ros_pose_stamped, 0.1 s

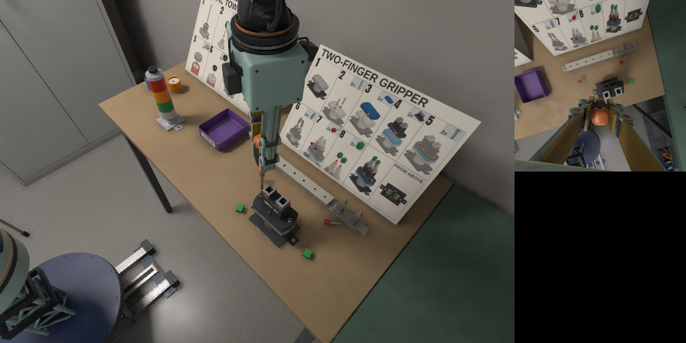R 691 -455 242, -1 -1 -100, -42 -91 2, 31. Base. Camera 428 -722 687, 40 44 -80, 73 -69 -1
pose: {position: {x: 0.6905, y: -0.4551, z: 0.2419}, orientation: {x: 0.976, y: -0.218, z: -0.006, w: 0.006}}
gripper: {position: 0.0310}
base: {forward: 0.0000, left: 0.0000, turn_left: 0.000}

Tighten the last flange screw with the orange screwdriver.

pose: {position: {x: 0.6892, y: -0.4557, z: 0.2400}, orientation: {x: 0.920, y: -0.392, z: -0.003, w: 0.006}}
gripper: {position: 0.0000}
base: {forward: -0.0001, left: -0.0001, turn_left: 0.000}
